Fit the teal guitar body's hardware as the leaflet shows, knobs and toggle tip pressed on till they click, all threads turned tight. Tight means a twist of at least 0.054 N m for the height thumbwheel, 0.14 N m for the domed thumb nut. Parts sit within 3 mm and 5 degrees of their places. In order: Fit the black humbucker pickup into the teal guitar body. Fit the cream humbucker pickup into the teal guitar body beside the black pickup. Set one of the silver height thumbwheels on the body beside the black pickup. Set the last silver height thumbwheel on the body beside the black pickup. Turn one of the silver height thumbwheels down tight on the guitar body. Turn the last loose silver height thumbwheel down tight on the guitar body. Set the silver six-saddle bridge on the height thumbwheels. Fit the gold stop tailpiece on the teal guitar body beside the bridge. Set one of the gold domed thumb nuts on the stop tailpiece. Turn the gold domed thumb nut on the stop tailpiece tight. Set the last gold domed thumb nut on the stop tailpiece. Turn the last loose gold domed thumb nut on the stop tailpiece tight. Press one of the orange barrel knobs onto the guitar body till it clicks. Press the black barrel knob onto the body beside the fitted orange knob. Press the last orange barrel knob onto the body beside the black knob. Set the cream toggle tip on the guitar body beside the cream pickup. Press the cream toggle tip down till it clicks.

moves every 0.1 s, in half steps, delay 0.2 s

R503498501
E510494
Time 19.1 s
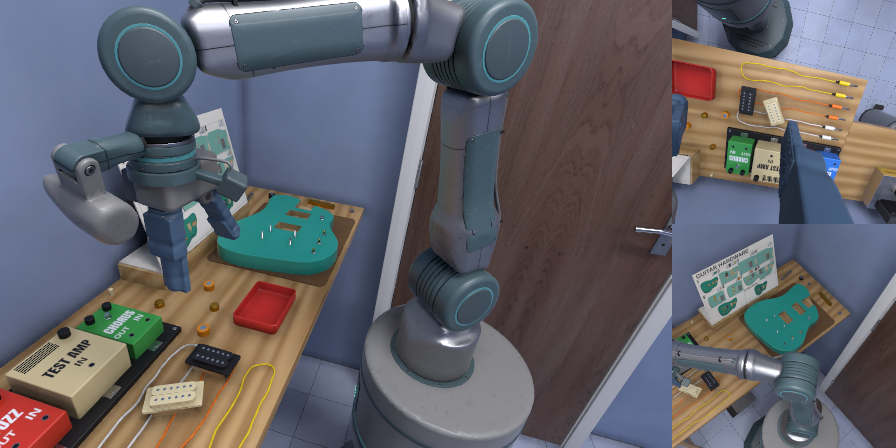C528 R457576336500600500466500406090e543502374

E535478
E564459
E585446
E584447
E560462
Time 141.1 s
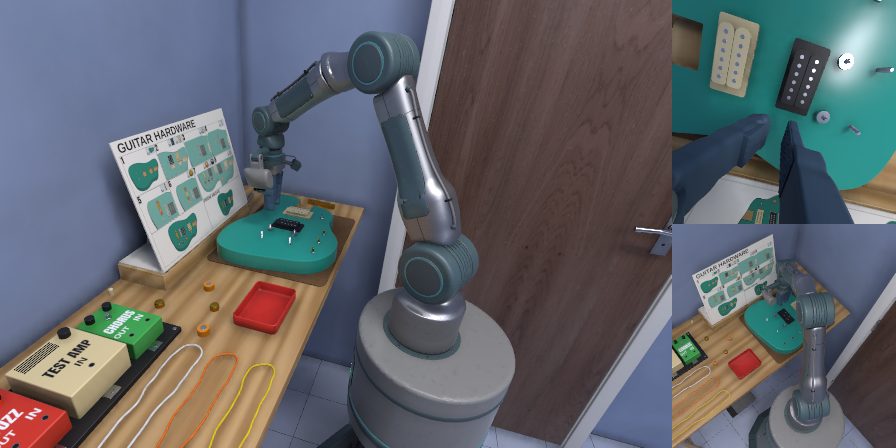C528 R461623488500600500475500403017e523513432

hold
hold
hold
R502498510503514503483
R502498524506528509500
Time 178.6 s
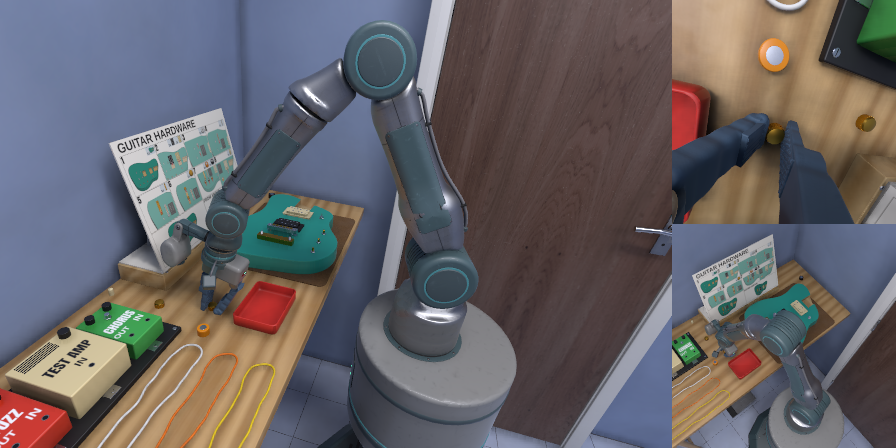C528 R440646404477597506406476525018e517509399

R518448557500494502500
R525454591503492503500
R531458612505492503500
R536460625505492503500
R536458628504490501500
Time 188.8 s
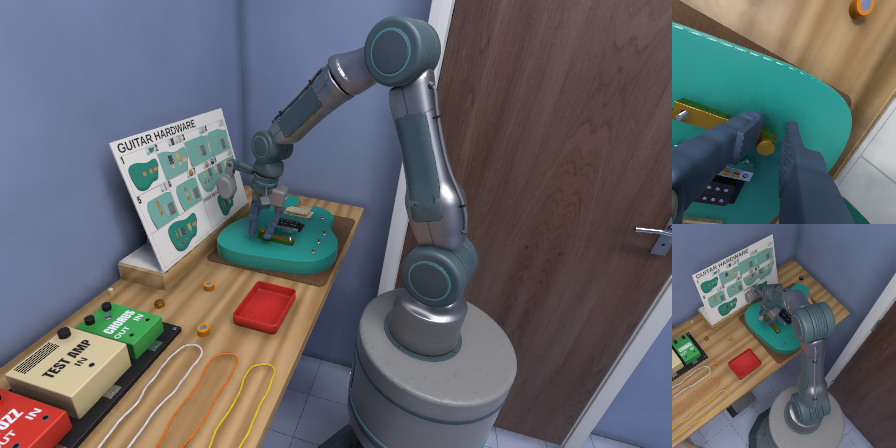C528 R454631461482598502402482508024e528507419

R516498503
R518496527
R511496549
R501498544
R489498517
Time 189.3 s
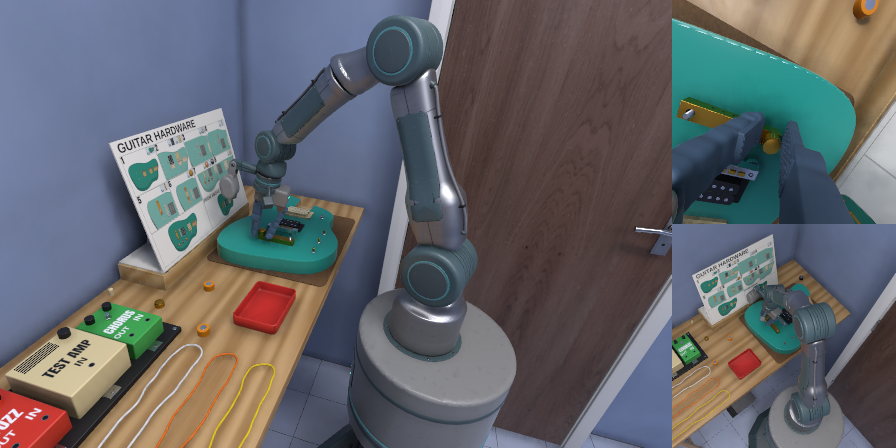C528 R456631463482598502402481508023e529507419

R484496473
R490498445
R503498452
R513498481
R518498523
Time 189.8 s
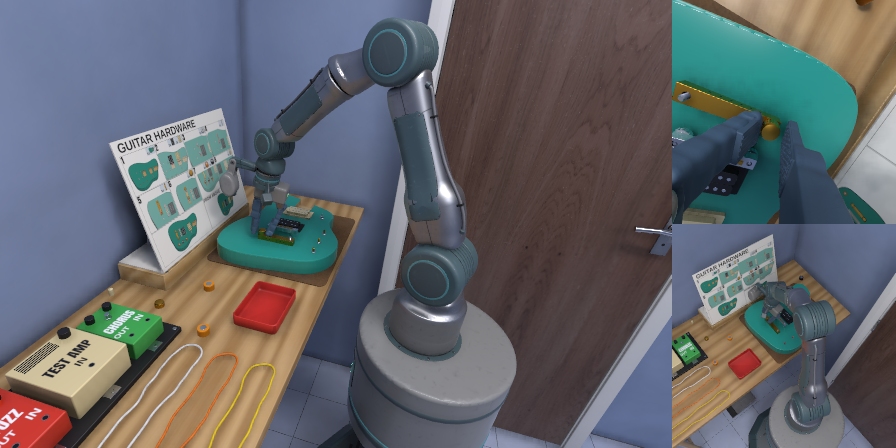C528 R455631464482598502402482508025e528508420

R511496549
R501498544
R489498517
R484496473
R490496447
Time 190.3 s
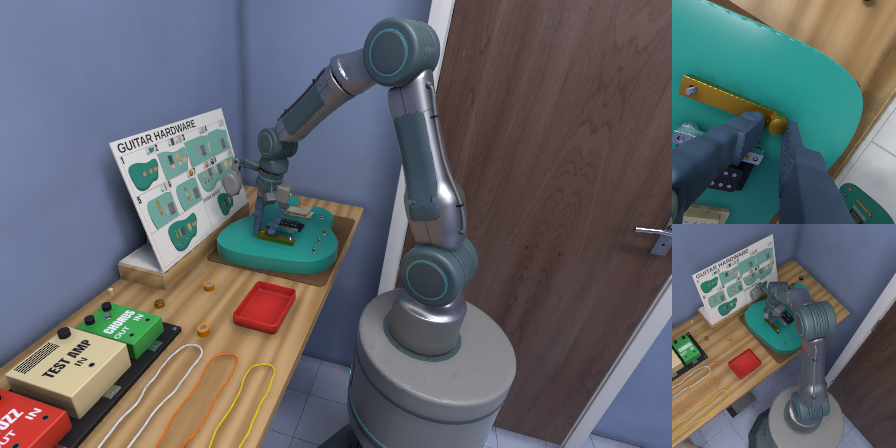C528 R456631468482598502402482508023e528508422

R503498452
R513498479
R517498521
R511496549
R499498544
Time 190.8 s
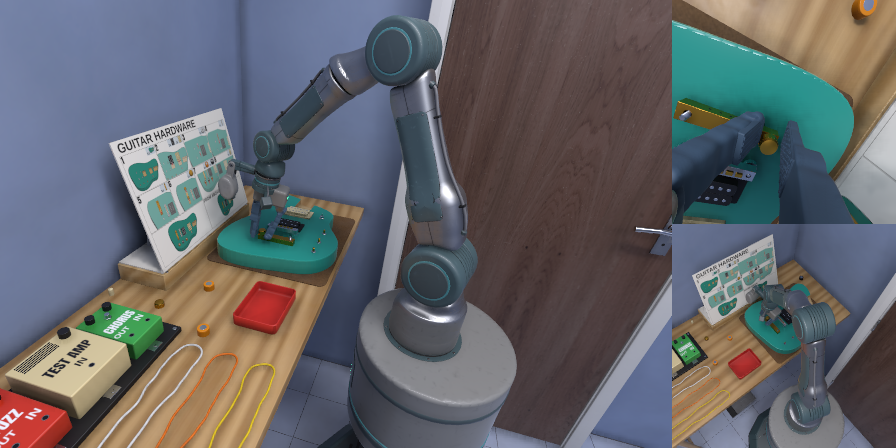C528 R456631461482598502402482508023e529507419

R489498517
R484498475
R490496447
R503498450
R513498479
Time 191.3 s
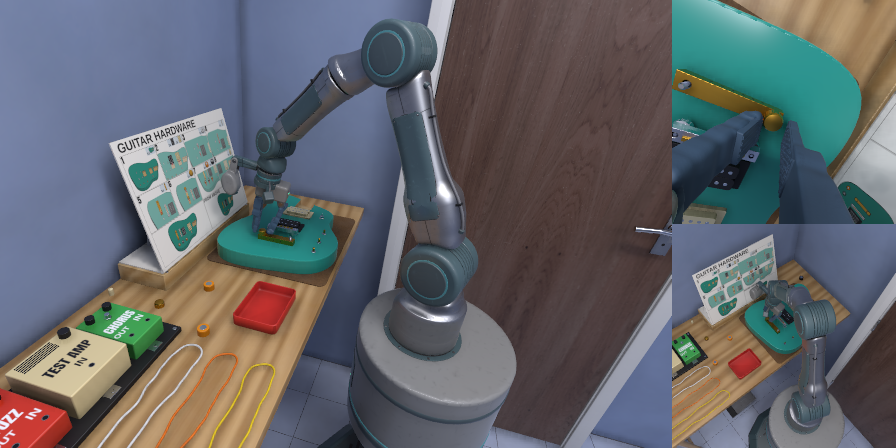C528 R455631467482598502402482508025e528508421

R516498523
R511496549
R499498544
R489498515
R484498473
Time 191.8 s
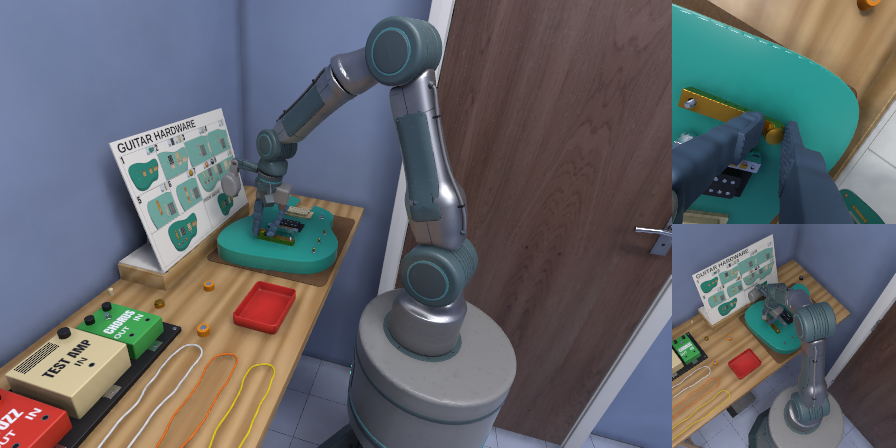C528 R456631466482598502402482508023e529507421

R490496445
R501498450
R513498479
R515498521
R511496549
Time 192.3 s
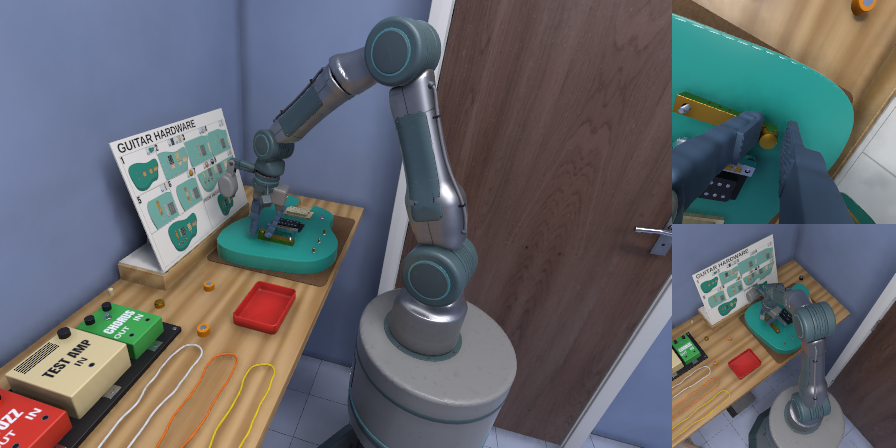C528 R455631462482598502402482508024e529507419

R499498544
R487498517
R484498473
R491498449
R498498464
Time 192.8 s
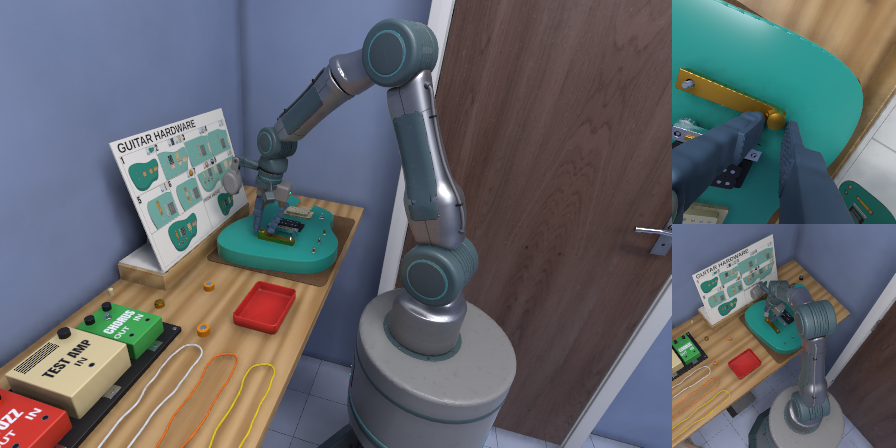C528 R455631469482598502402482508024e528508422

R506498500
R507498516
hold
hold
hold
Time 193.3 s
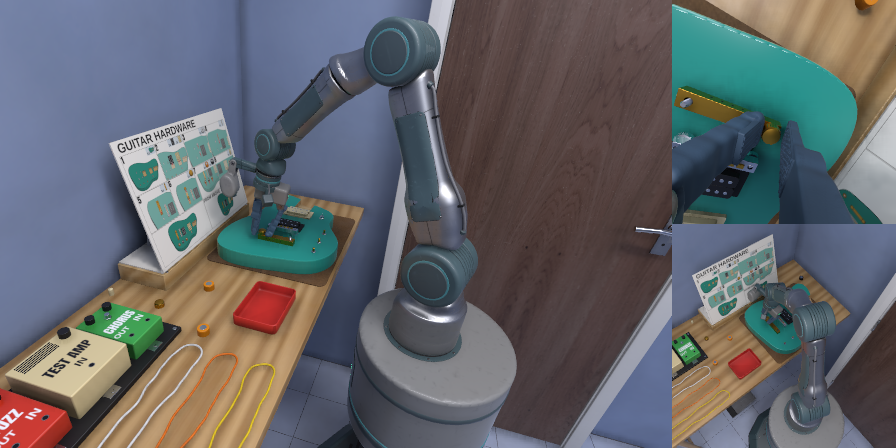C528 R456631465482598502402482508023e528507420

hold
R504498498500500506477
R506496496499500510500
R506496498499502510500
R502494498500502506500
hold
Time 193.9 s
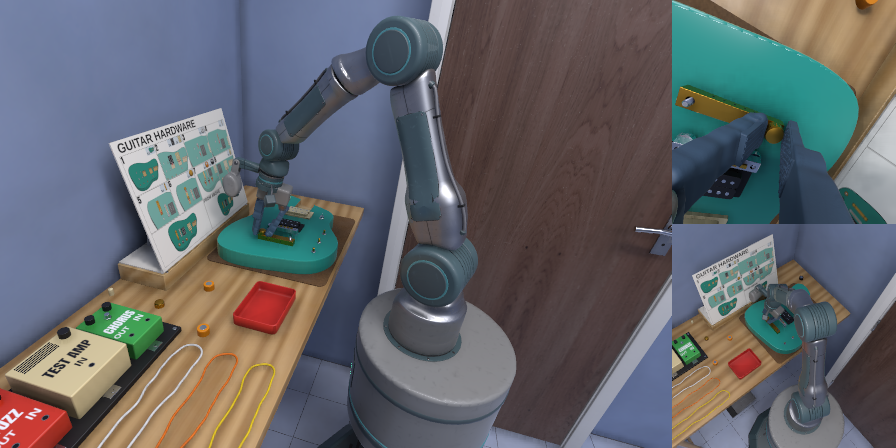C528 R456631465479598502403479508019e530507420

hold
R502494500500516500500
R502494502500530500500
R504494502500540500500
R504496501500538500500
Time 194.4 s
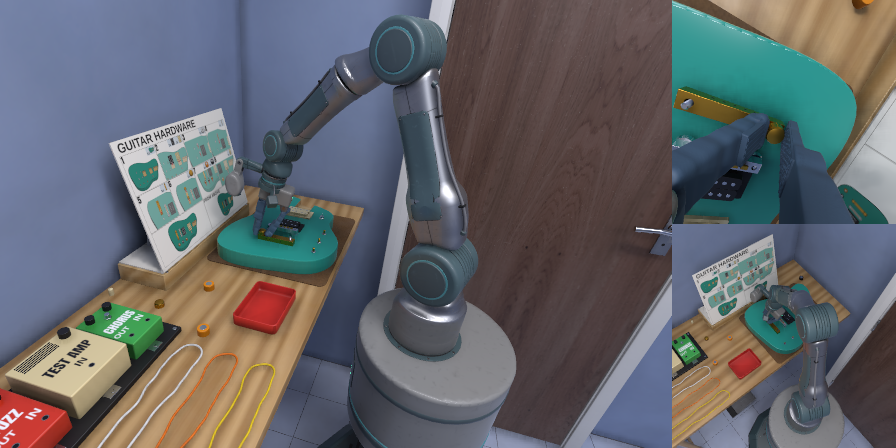C528 R456631465476597503404476512018e531506419

R504496499500526500500
R503496497500512500500
hold
hold
R504496499500524500500
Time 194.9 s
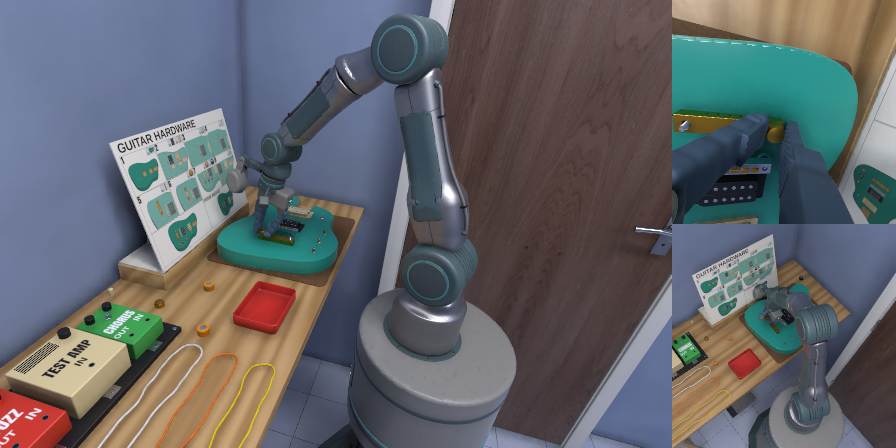C528 R457631466477597509409475534018e531506418

R504496501500544500500
R504496500500536500500
R504496498499516498500
hold
hold
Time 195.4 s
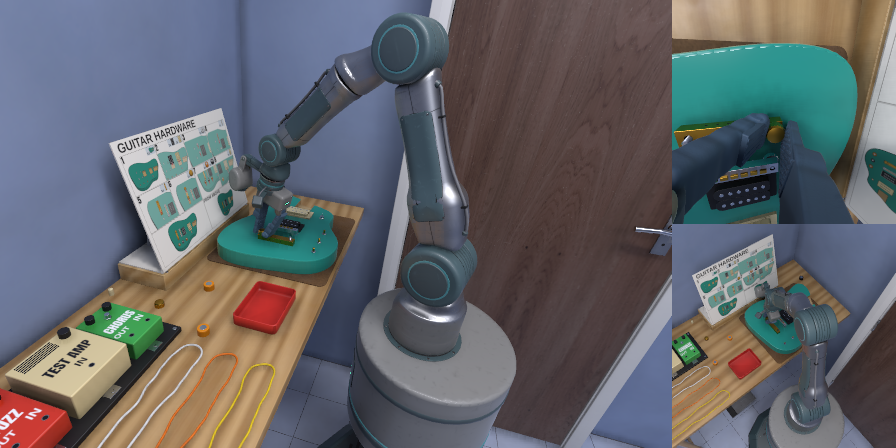C528 R457631466479597513418475552018e531506417

R504496500500522500500
R506496501500542500500
R506496501500536500500
hold
R501496499499506499500
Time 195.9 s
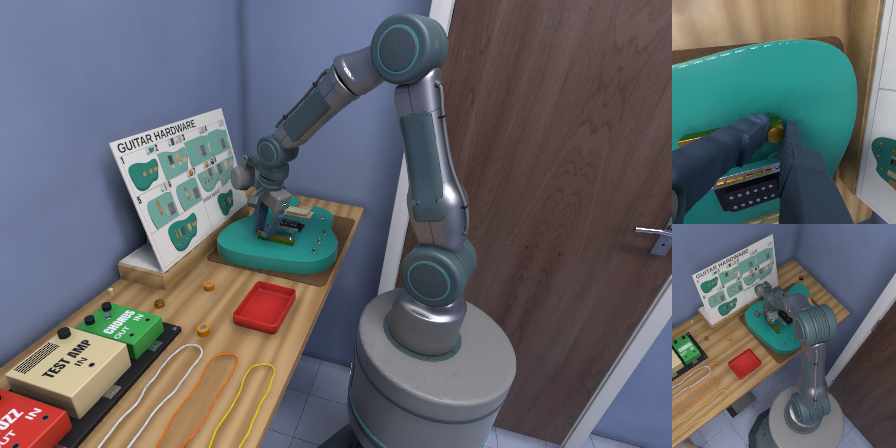C528 R457631467481597516427475563017e531506417

hold
hold
hold
R501496499500500500510
R501496499500500500509
hold
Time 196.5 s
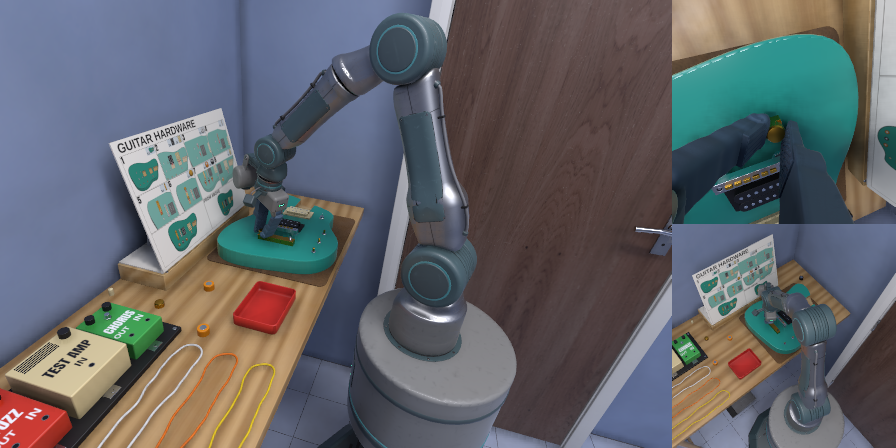C528 R457631467483597517431476568017e530506416

hold
hold
hold
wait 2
R502502496500500500474
R502504496
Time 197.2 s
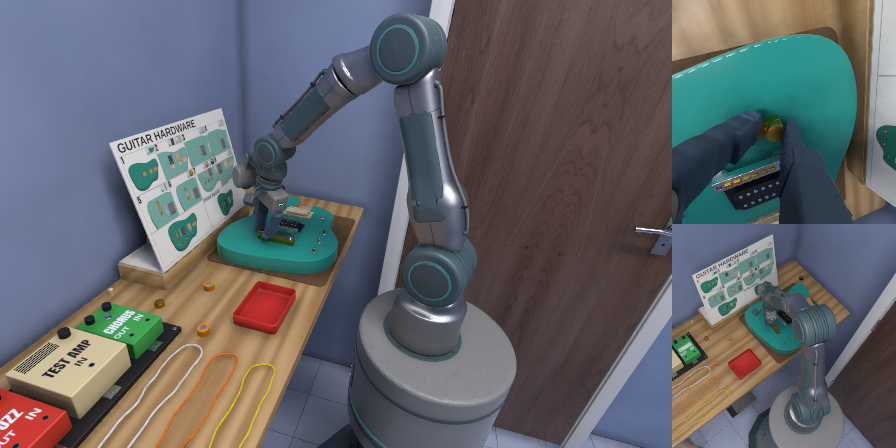C528 R457630467483597517431476568026e530506416

hold
R502502496
hold
R502502496497502500500
R503500497497512500500
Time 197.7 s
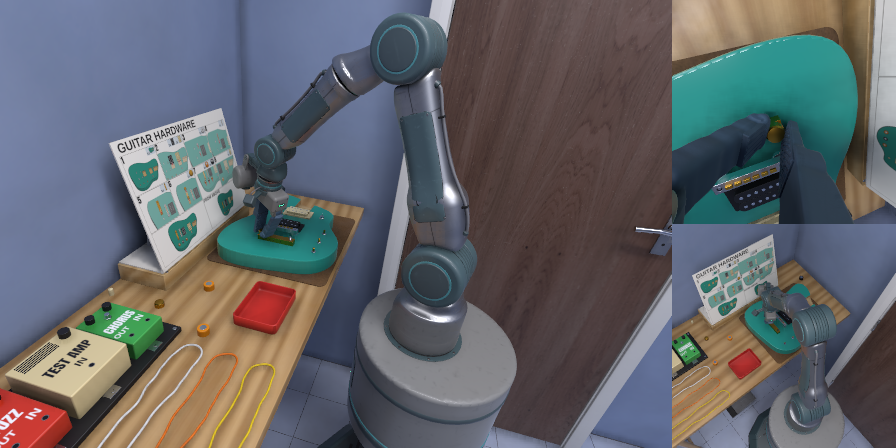C528 R457631467483597518431475568017e530506416

R503500497499522499500
R503500497500520500500
hold
hold
R501498498500500500500
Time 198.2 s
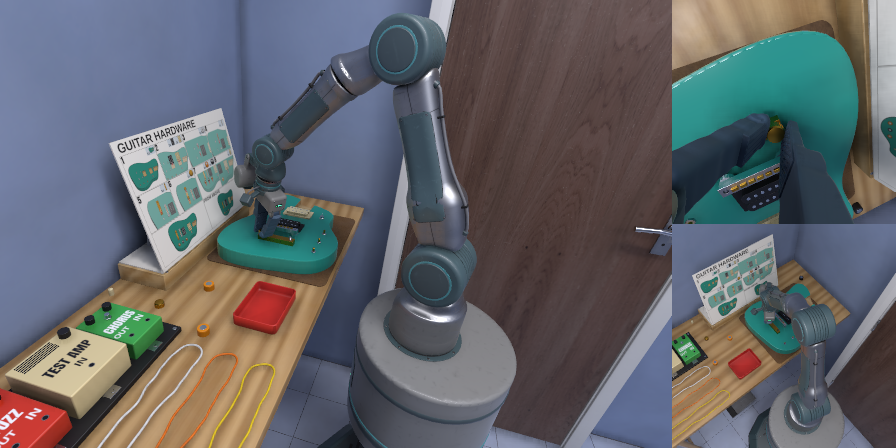C528 R457631467484597519438475575017e530506416

hold
hold
hold
R501498498500500500510
R501498498500500500509
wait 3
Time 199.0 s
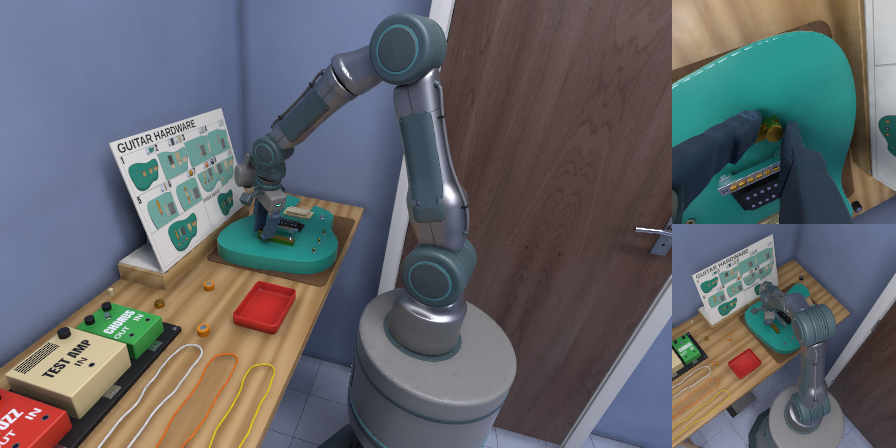C528 R457630467484597519438475575026e530506416

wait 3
R503484497500502500500
R501468493
R494458479499496502500
R483466462500486503500
R466482436502476504500
R454496411502468504500
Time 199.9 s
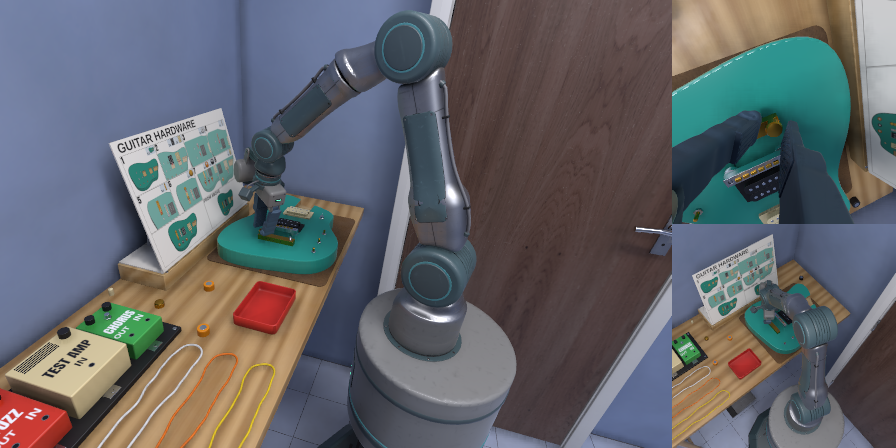C528 R457626465484597518438476575026e533505414

R443508391503460506500
R438514381505456506500
R436518375508456507500
R435518376509456506500
R434516377510456506500
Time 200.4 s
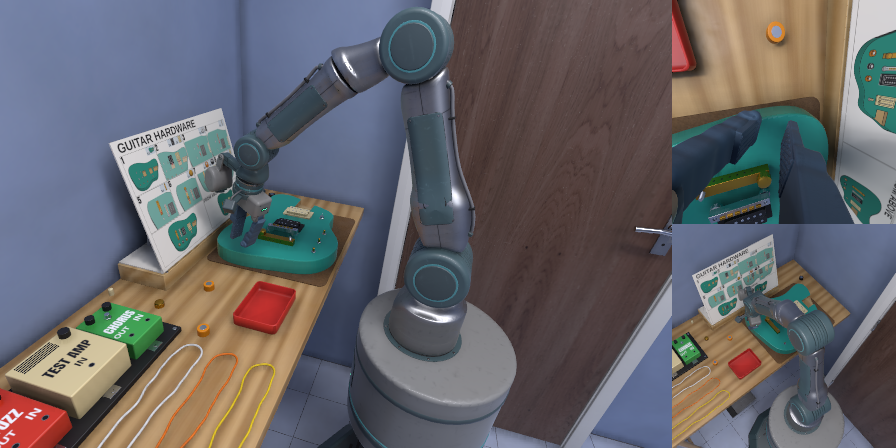C528 R445625443476596516421471554026e532504408

R433514379511456504500
R431514389511460500500
R426516404508466498500
R422518436499476494500
R423520467488484490500
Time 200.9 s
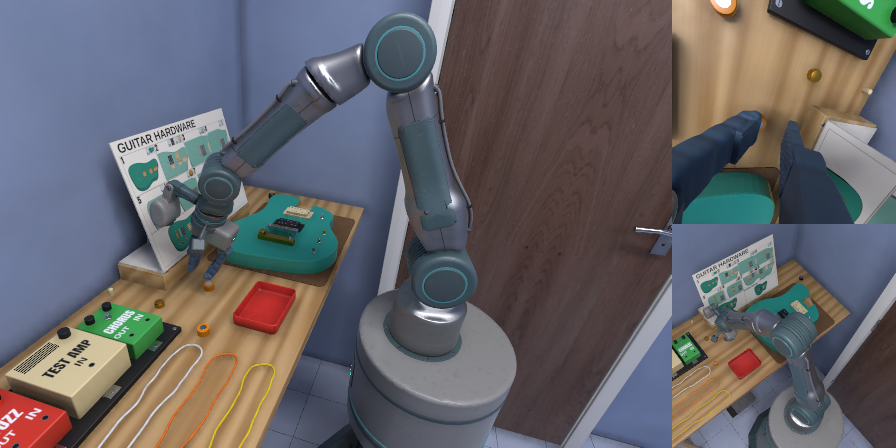C528 R428629413468594514408466518026e522507400

R433518493483492488500
R448516506483496489500
R475514508488500495500
R492512505494500498500
R502506502
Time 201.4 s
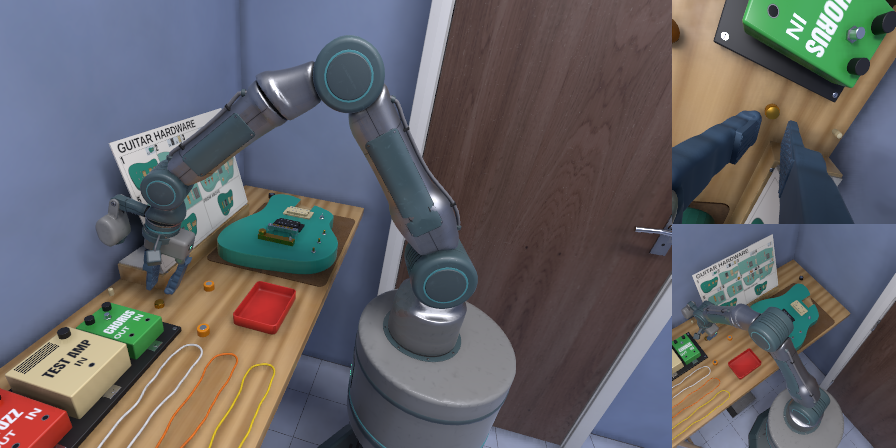C528 R409635405476597503403476508026e503517400

hold
hold
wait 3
R504498504
hold
hold
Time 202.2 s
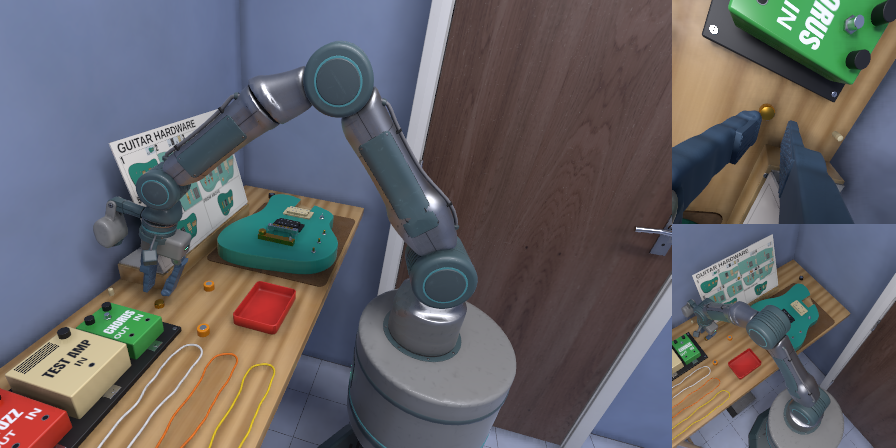C528 R409637405476597502403476509026e502518401

R502496500
hold
R502498498
R502508494
R503522488502498500500
R503534486
R503538488
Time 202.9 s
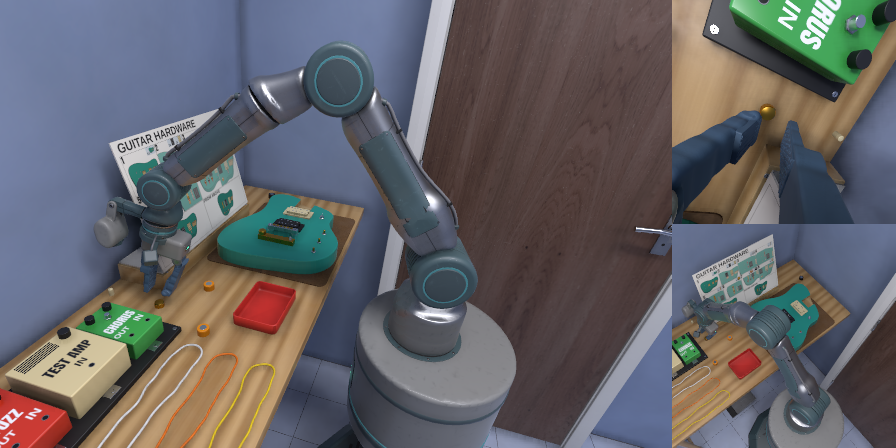C528 R409637405476597502403476509026e502518400

R504532494500500502500
R504522498
hold
hold
hold
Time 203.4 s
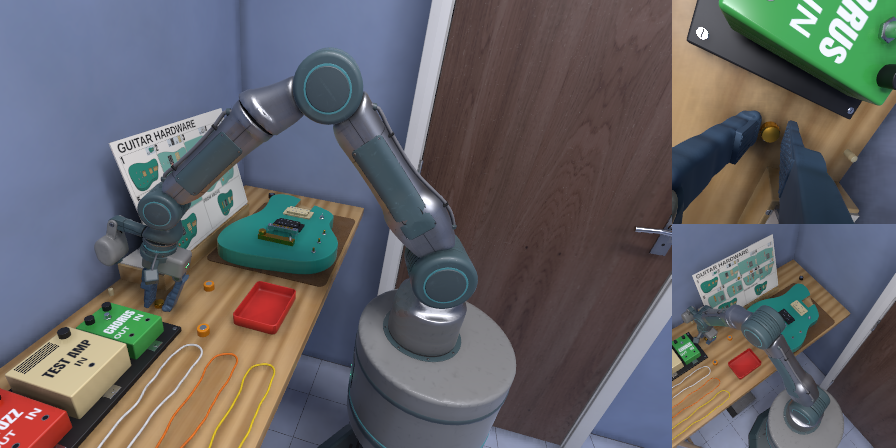C528 R410646403476597502403476508026e498521399

R500504502500500500495
hold
hold
hold
hold
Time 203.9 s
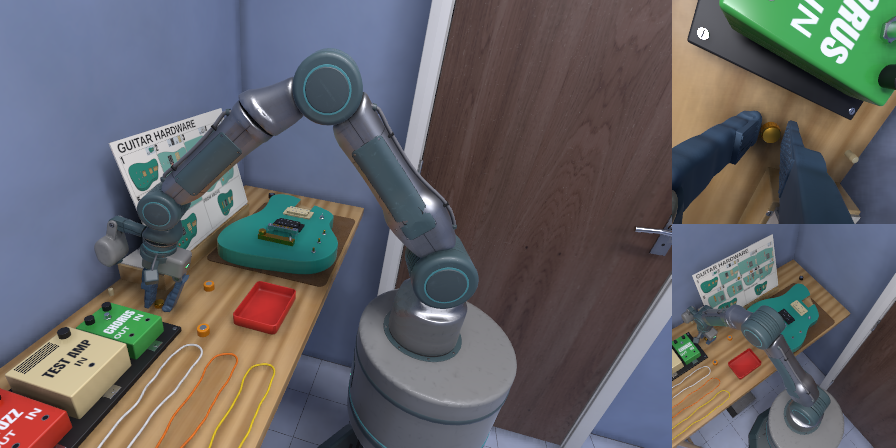C528 R410646403477597502403476508022e498521399

R502500500
hold
hold
R500500500500500502479
hold
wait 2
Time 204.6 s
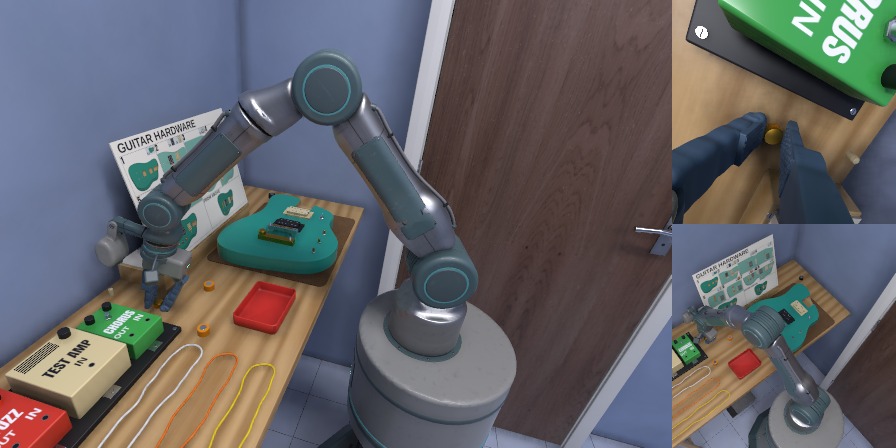C528 R410646403476597502403476508019e498521399

hold
hold
R504478502
R508458502500498502500
R530444502506496504500
R558448507510492505500
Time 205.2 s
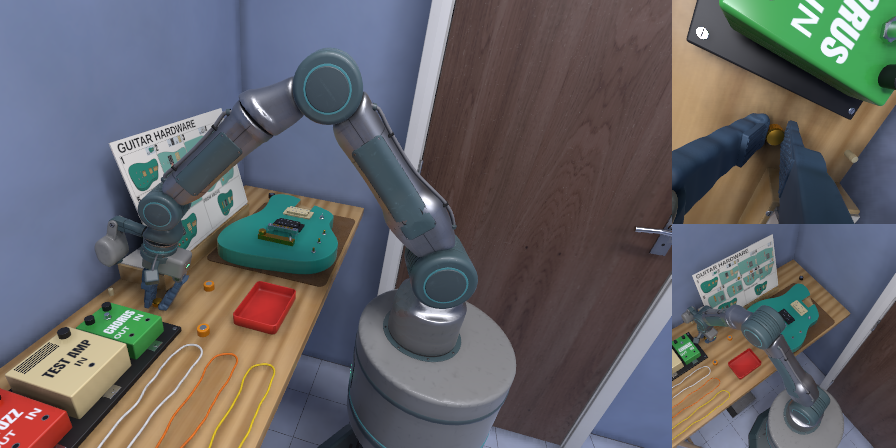C528 R409644403475597502403475508018e498521399

R587456522512490507500
R605462543512492508500
R611464567
R606464582502500500500
R599468595498504496500
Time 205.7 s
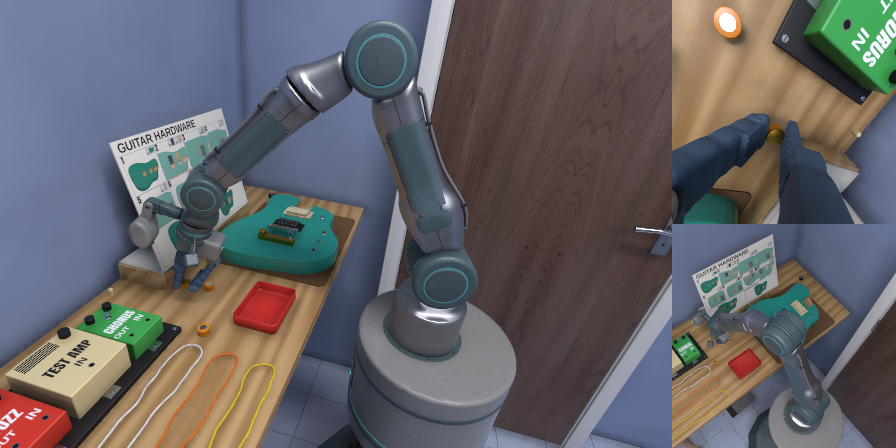C528 R428633408469595509405469499018e517509399

R597472599496506496500
R596476600496506496500
R597480603496504496500
R596486604494504496500
R592488602494504496500
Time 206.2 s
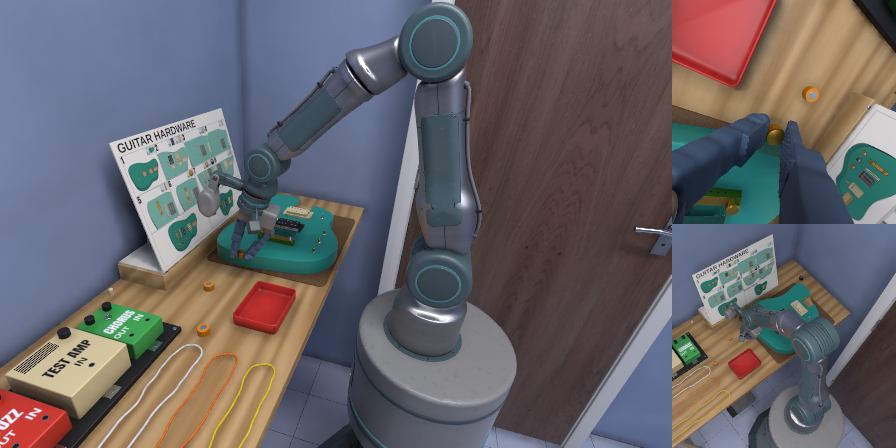C528 R452626432471595507405470503018e538502404

R583490594496504496500
R571494582498504496500
R554496562498504498500
R538498544
R521502523500502498500
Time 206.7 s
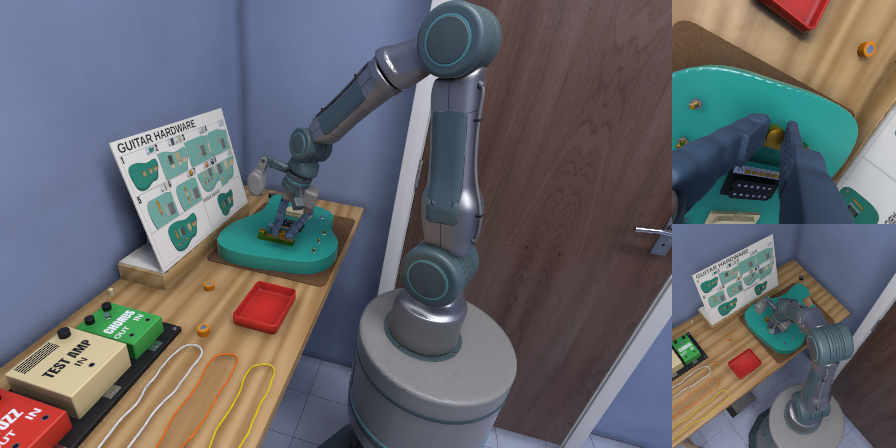C528 R473624455472596503404472507018e548501407

R506508508
R500508500
hold
hold
hold
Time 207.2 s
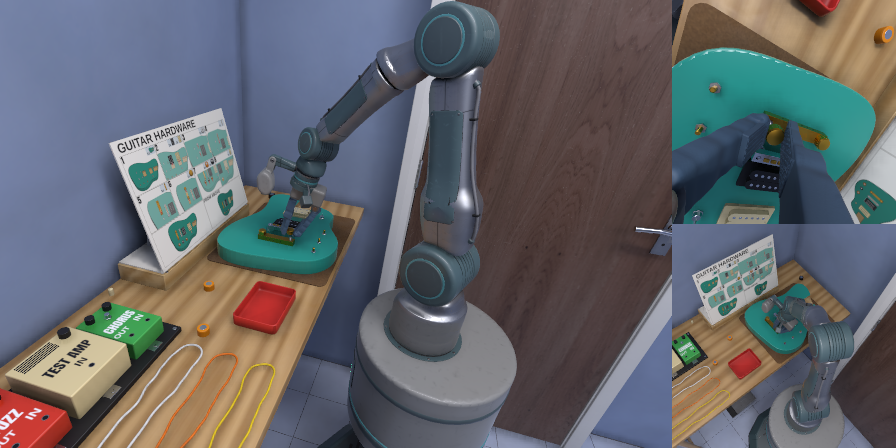C528 R476626459473596503404473508018e547501409

hold
hold
R500498496
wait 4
R502502500
R504506500500498500500
R504510500
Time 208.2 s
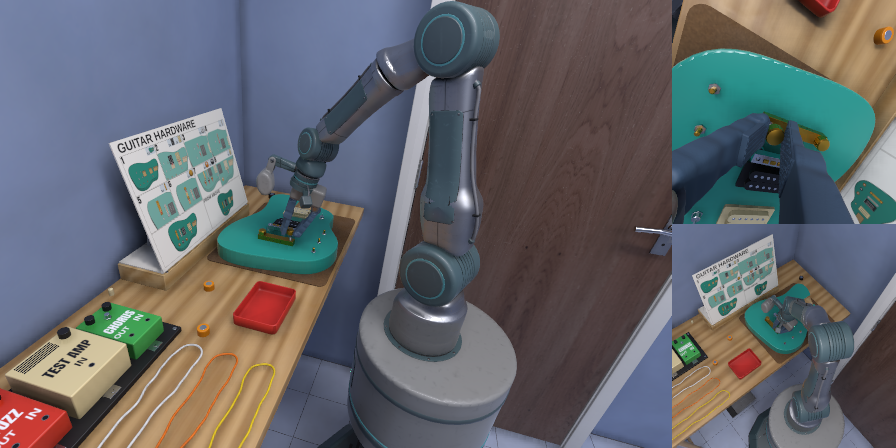C528 R476626459473596503404473508018e547501409

R502510500
R502510500
R502510498
R502508498
hold
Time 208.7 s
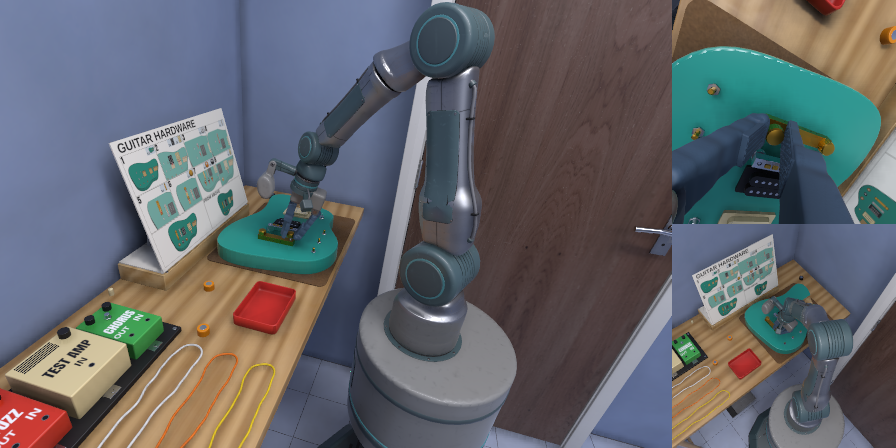C528 R476629459473596503404473507018e545502411

hold
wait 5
R502498498500500500510
R502498500500500500506
hold
hold
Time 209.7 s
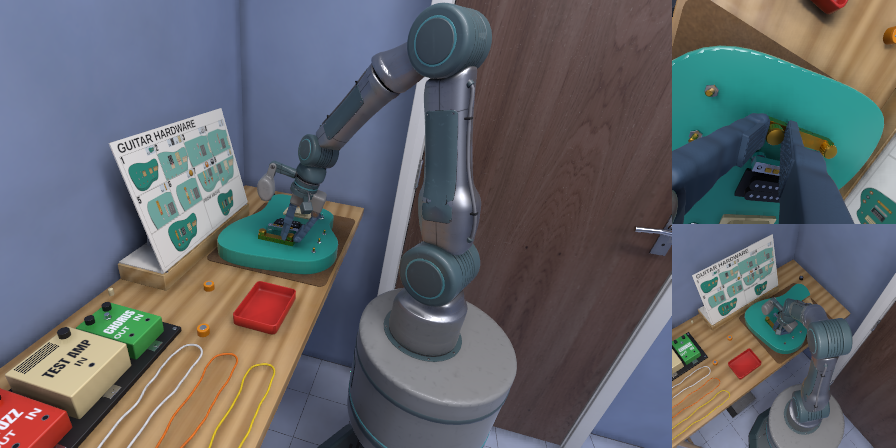C528 R476630459473596503404473507022e545502411

R502498498
R500498498498500492500
R498500500497500482500
R498502502497500484500
R498502502500500492500
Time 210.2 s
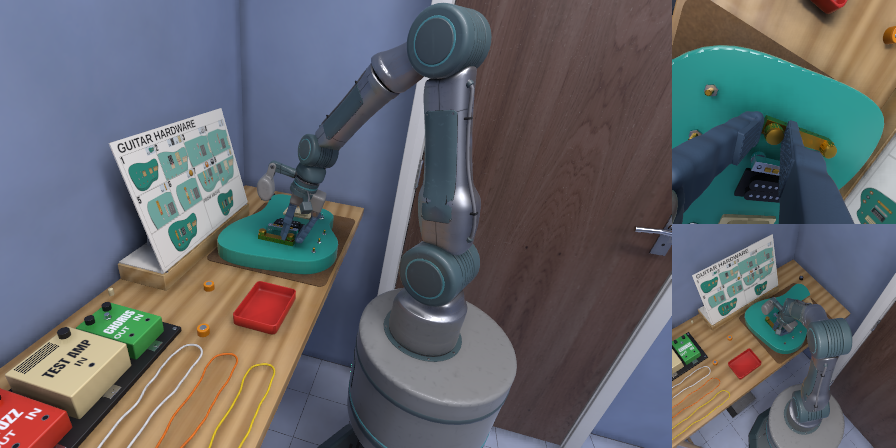C528 R476630459475597502404475507024e545502412

hold
R502498498
hold
hold
R499498486
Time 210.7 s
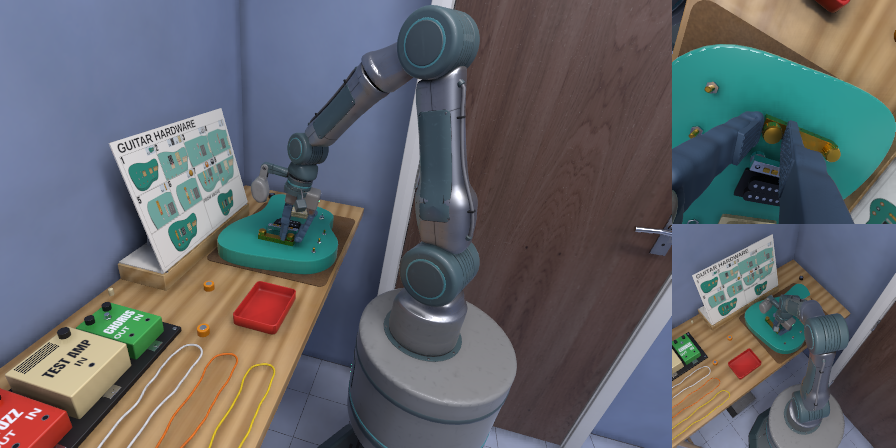C528 R476631460482598501402482508024e541503414

R499498476
R505498476
R511498489
R511498521
R509496548
R501498544
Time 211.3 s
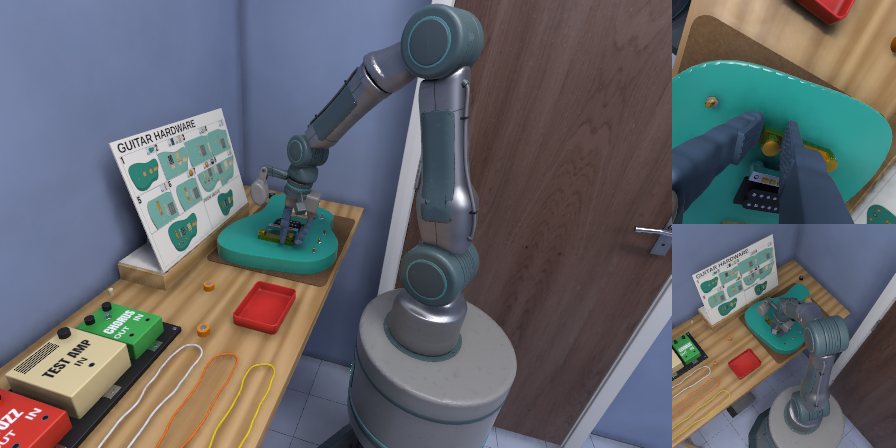C528 R476631456482598501402482507024e543502412

R489498517
R485498475
R491498448502500500500
R503498454
R513498479
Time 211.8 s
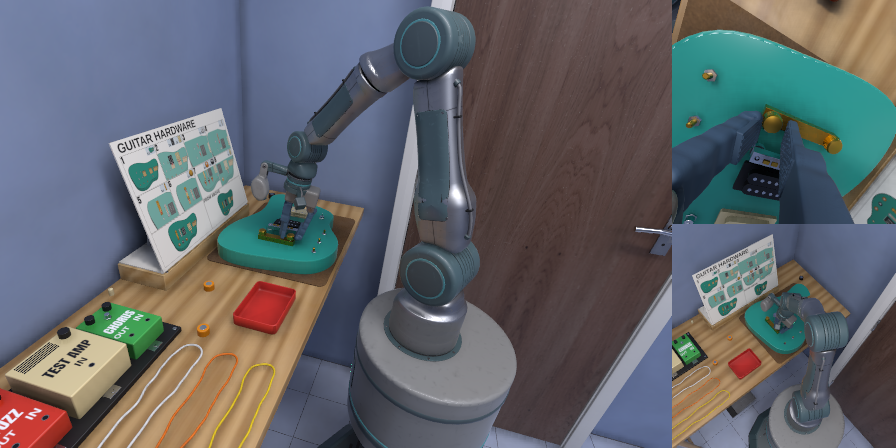C528 R475631462482598501402482507025e540503415

R517498521
R511496549
R501498546
R489498517
R484498475
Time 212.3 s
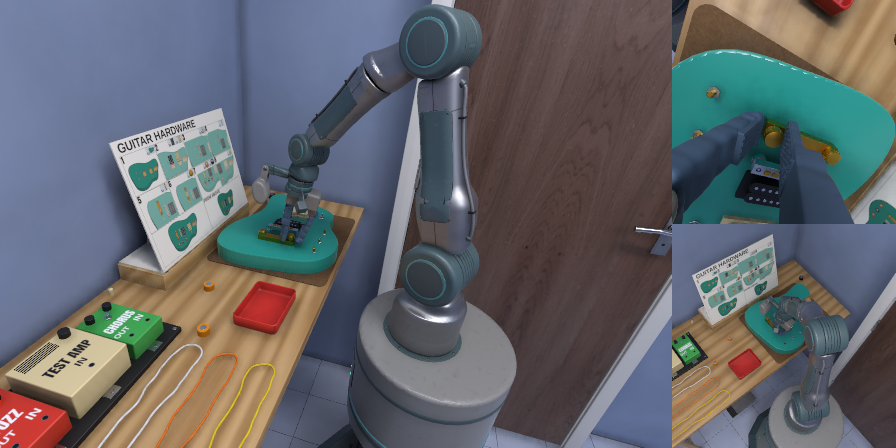C528 R476631460482598501402482507024e542503413

R491498446
R503496452
R513496479
R515498523
R511498551
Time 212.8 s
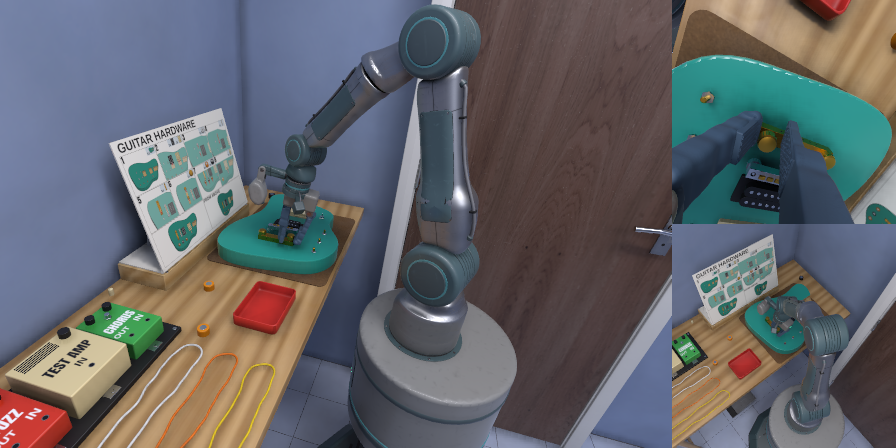C528 R475631456482598502402482507024e542502412

R499498544
R489498515
R484498475
R493498446
R503498452
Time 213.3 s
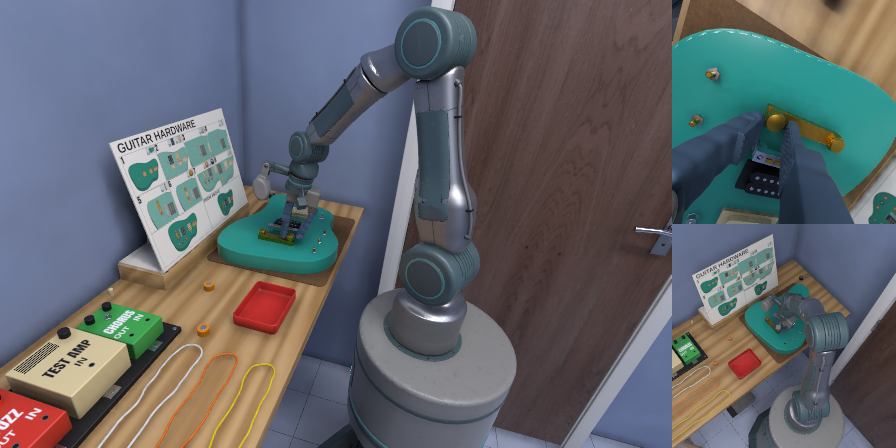C528 R475630463482598501402482507024e540503415

R513498479
R515498523
R511496549
R499498544
R489498515
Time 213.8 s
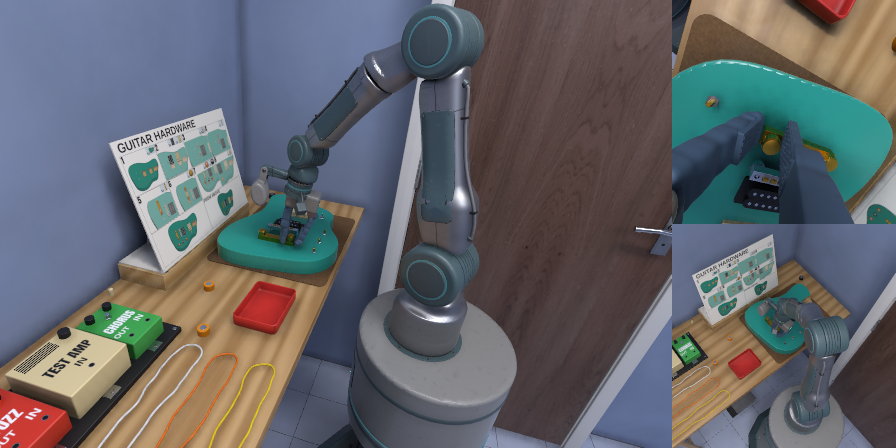C528 R476631458482598502402482507024e542502412

R484498475
R493498446
R503498452
R513496479
R515498521
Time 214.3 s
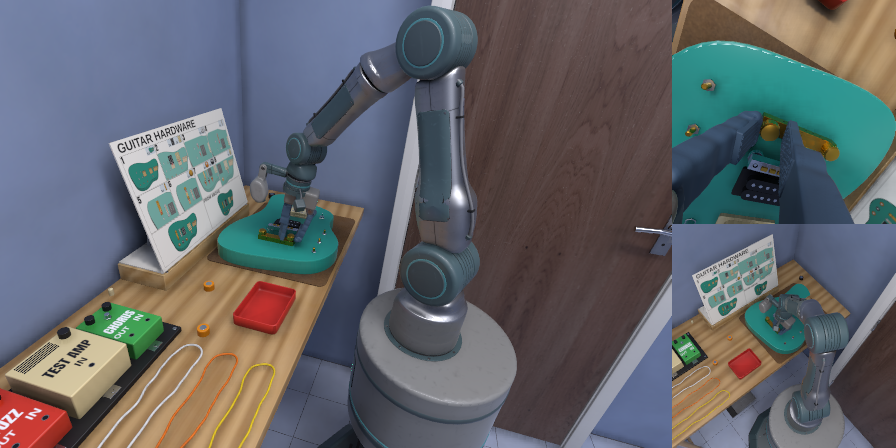C528 R475631457482598501402482507025e542502412

R511496549
R499498544
R487498517
R484498475
R491498446
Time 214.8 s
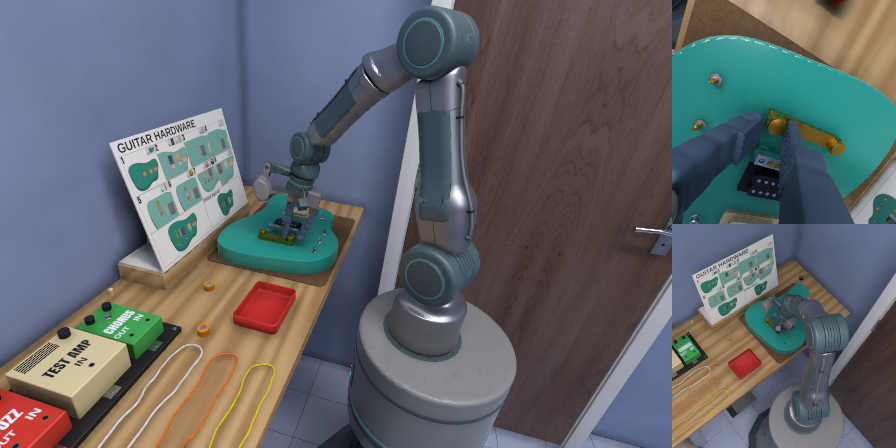C528 R476631463482598501402482507024e541503415

R493498452
hold
R496498494
hold
hold
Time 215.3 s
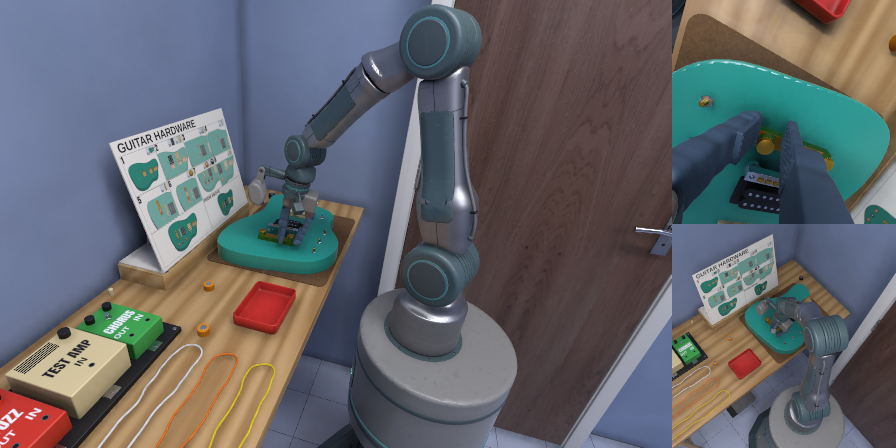C528 R475631456483598502402482507025e541502412

R508498498
R516498501
R518496527
R511496549
R499498544
